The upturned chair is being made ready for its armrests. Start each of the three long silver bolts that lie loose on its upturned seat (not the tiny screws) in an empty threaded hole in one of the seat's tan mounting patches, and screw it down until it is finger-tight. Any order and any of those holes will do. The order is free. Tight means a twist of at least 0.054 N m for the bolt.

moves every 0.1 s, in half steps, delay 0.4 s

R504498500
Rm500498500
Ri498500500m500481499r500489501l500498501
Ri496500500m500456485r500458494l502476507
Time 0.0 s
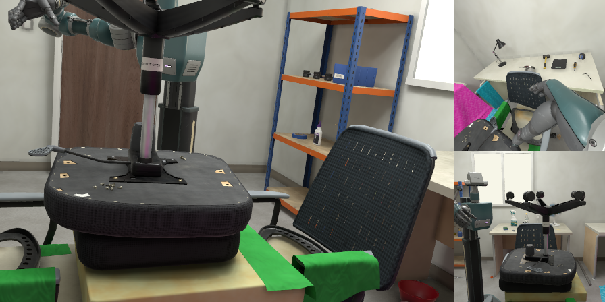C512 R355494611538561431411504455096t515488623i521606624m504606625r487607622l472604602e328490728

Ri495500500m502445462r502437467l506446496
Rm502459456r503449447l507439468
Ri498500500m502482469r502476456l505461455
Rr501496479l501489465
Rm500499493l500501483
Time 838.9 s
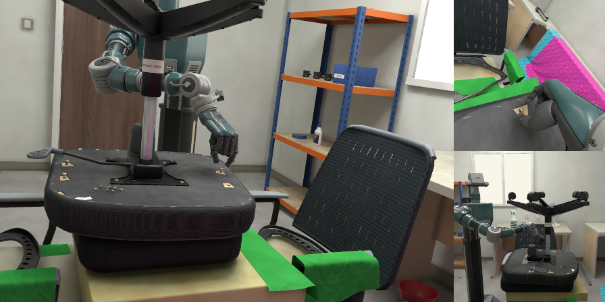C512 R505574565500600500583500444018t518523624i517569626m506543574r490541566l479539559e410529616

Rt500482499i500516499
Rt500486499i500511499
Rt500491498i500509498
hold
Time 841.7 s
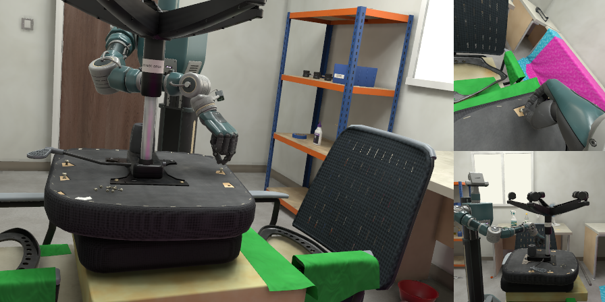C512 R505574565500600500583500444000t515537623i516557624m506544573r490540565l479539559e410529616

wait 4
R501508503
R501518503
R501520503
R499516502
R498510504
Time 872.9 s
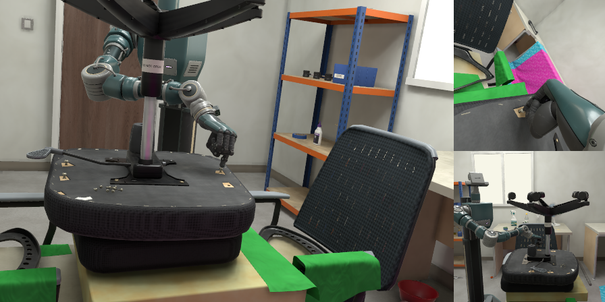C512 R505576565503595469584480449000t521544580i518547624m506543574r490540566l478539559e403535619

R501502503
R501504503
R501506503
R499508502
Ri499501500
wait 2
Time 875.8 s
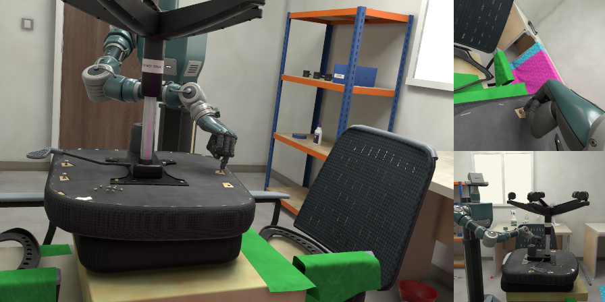C512 R505577565504595468584479450000t521544580i517548624m506543574r490540566l478539559e404536620

hold
R496522500
R496524500
R494526500
R492530499
R492532499i500501500
R490534498503502503500
hold
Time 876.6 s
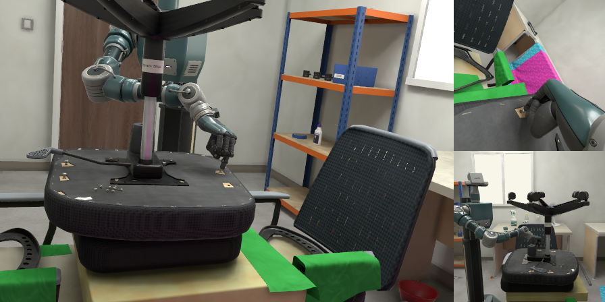C512 R505577565505595468584479450000t521544580i517548625m506543574r490540566l478539559e404536620

Ri500503501
hold
hold
Ri500501500
hold
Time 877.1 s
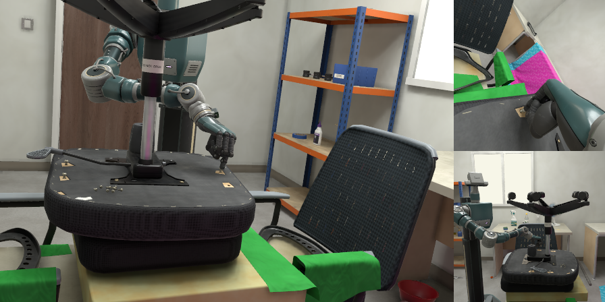C512 R505578565505595468584478450000t521544580i517549625m506543574r490540566l478539559e403537620

hold
R489534495i500501500
R485536494
R483538493
R482538492
R480540491
R479540489
Ri500501500
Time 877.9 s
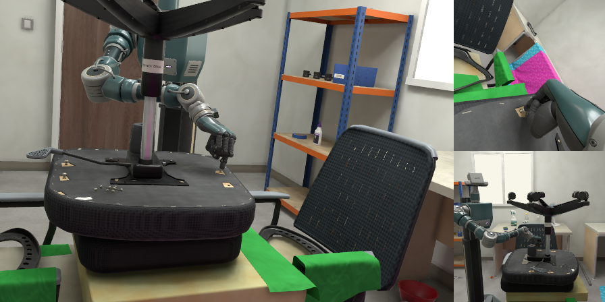C512 R505578565506595468584478450000t521544580i517548624m506543574r490540566l478539559e403537620

hold
hold
Ri500502500
hold
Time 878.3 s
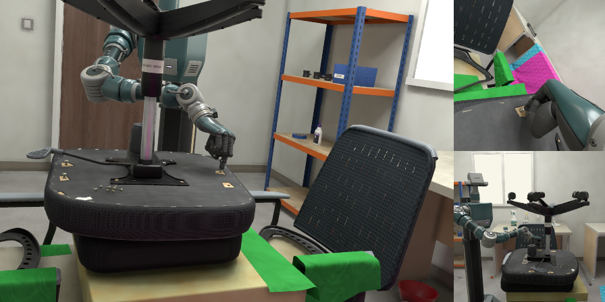C512 R504578564506594468584478451000t521544580i517548625m506543574r490540566l478539559e402537620

Ri500502500
Ri500503500
hold
Ri499504500
R486530492
R490520493
R495510496i499504500e502492494
R499500497
R503490499
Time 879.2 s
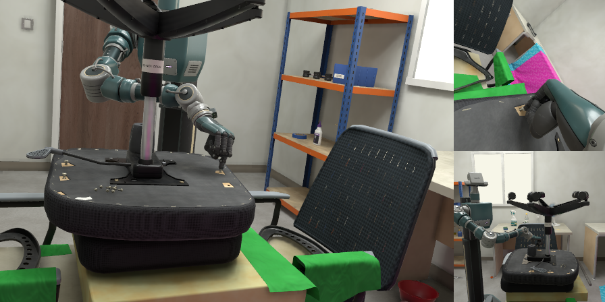C512 R504577564506595468584478450000t521544580i517550625m506543574r490540566l478539559e402537620

R506484502i499505501
R507484505i499503501
Ri500499500
hold
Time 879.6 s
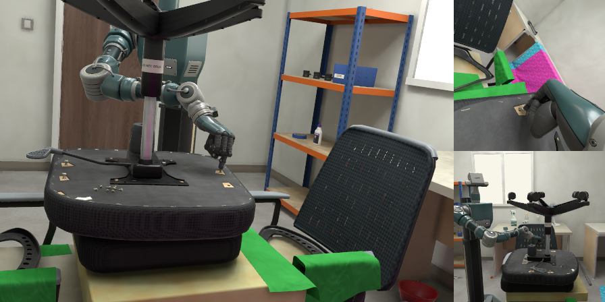C512 R503577564504595469584480449000t521544580i517549625m506543574r490540566l478539559e402535619

R501500503
R499500502
Ri500499500
R499500502
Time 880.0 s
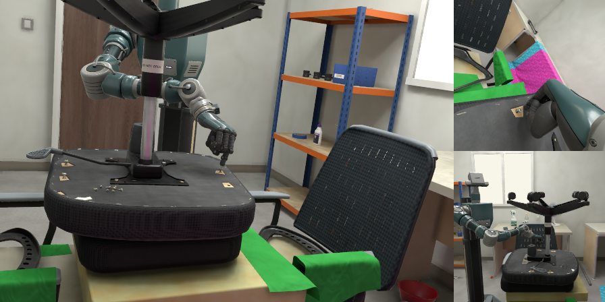C512 R504575564503595469584481449000t521544580i517549625m506543574r490540566l478539559e403534618

R499498502506500500500
R501498503514500502500
R500496500521500502500
R502494501526500505500
R500494500529500504500
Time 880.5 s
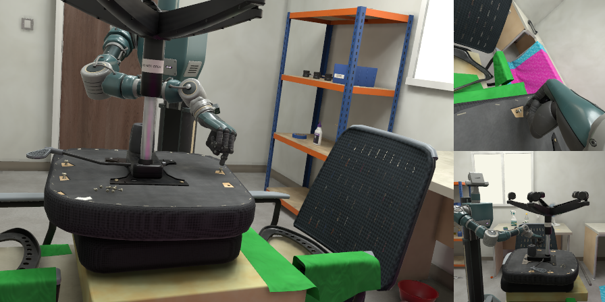C512 R504575564503595469584481449000t521544580i517547624m506543574r490540566l478539559e403534618

R501494503527498503500
R499496502523500503500
R501496503516500503500
hold
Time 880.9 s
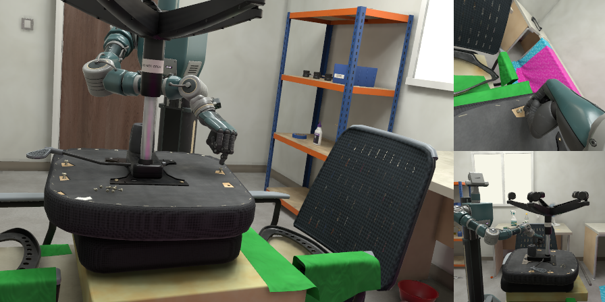C512 R504574565501599485584491447000t521544580i517547624m506543574r490540566l478539559e407530616

hold
hold
Rt500500502i500504501
R499500502t499499515i498518504
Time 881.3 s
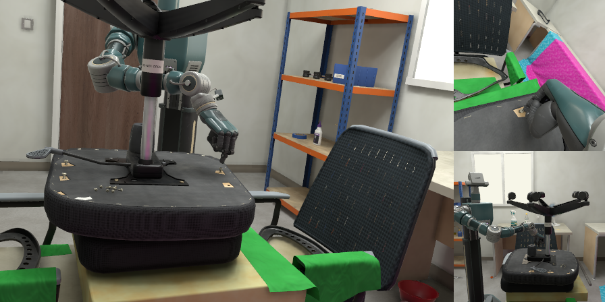C512 R505573566500600500585500447000t521544580i517547624m506543574r490540566l478539559e410528615

Rt497483537i497539504
Rt495456541i498548501
Rt495446526i499543496l501500500
Rt497461508
Rt499481499
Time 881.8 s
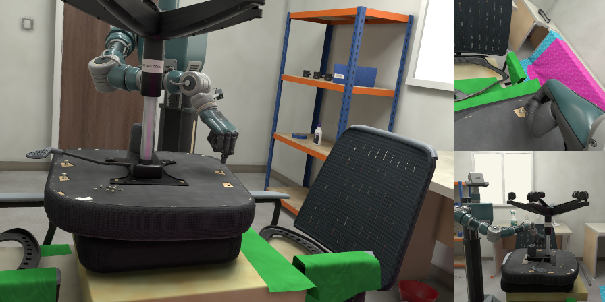C512 R505573565500600500585500447005t519537607i515572629m506543574r490540566l478539559e410528615

hold
Rt500498499
Rt500507501i500495501
Rt500508501
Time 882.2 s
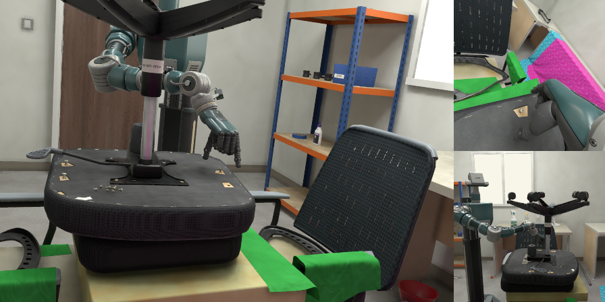C512 R505573565500600500585500447070t515489623i515604624m506543574r490540566l479539559e410528615

Ri500495501
Ri500500499
Ri500502499
hold
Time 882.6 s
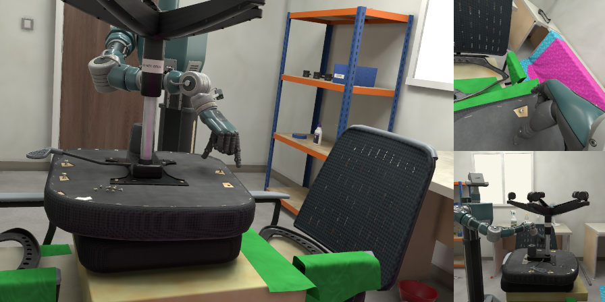C512 R505573565500600500585500447063t515493624i515598626m506543574r490540566l479539559e410528615

Rt500494499i500504498
Ri500504498
Rt500502500i500508498
Rt500515501i500499500m500500499r500500499l500500499
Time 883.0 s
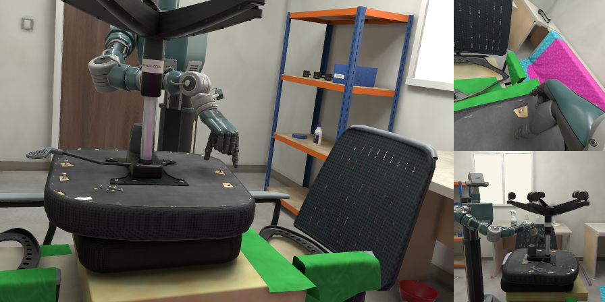C512 R505573565500600500585500447057t515497624i515593627m506543574r490540566l479539559e410528615

Rt500501500i500506498m500501500r500500501l500500501
Rt500502500i500502499r500500501
Rt500501499i500505498m500500501r500500501l500500501
Rt500502499
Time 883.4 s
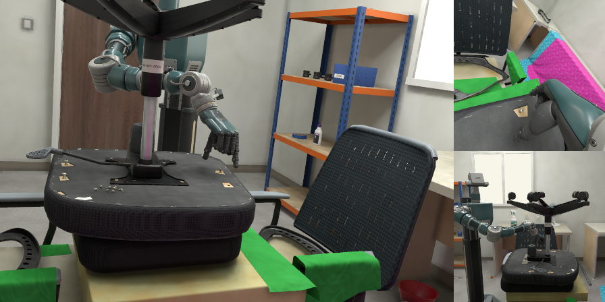C512 R505574565500600500585500447056t515498625i515595627m506543574r490540566l479539559e410528615

Rt500503499i500504498
Rt500505500i500504498
Rt500506500i500509498
Rt500506500
Rt500505500
Rt500505500
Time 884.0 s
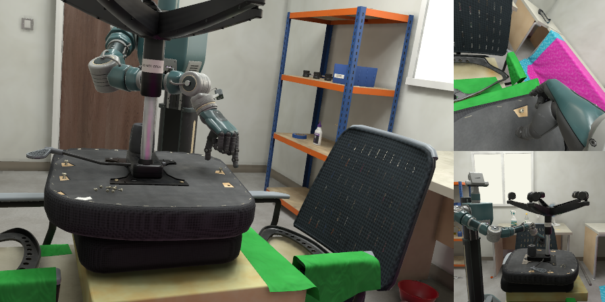C512 R505574565500600500585500447051t515503624i515593627m506543574r490540566l478539560e410528615

Rt500505500
Rt500504500
Rt500503500
Rt500503500
hold
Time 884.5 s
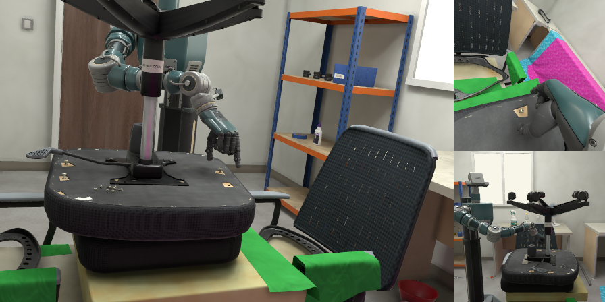C512 R505574565500600500585500447046t515512624i515601625m506543574r490540566l478539560e410528615

Rt500502500
Rt500502500
hold
hold
Rt500502500
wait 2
Rt500506499i500490502m500500499r500500499l501500499
Rt501519496i500477503m500500497r500500497l501500497
Rt499500500i500499499m501500500r500501500l501500500
Rt500498501i500509497m500500501r500500501l500500501
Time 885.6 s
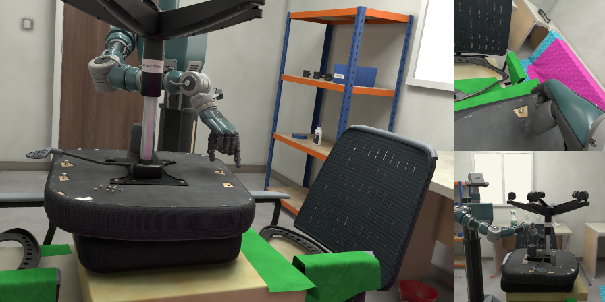C512 R505574565500600500585500447039t516518624i515601625m506543574r490540566l478539560e410528615

Rt499495502
Rt500500501
Rt500502500i500506498
Rt500504500i500505498
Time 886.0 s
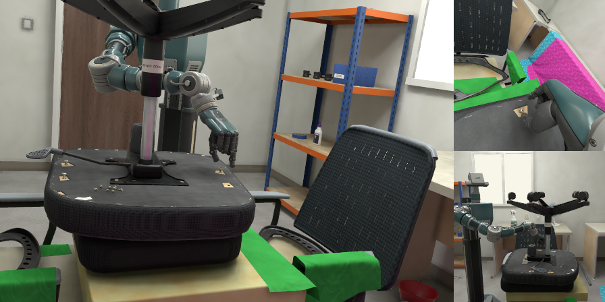C512 R505574565500600500585500447028t515524624i515589628m507543574r490540566l479539559e410528615

Ri500509498
hold
Rt500502500
Rt500502500
Rt500502500
Rt500502500
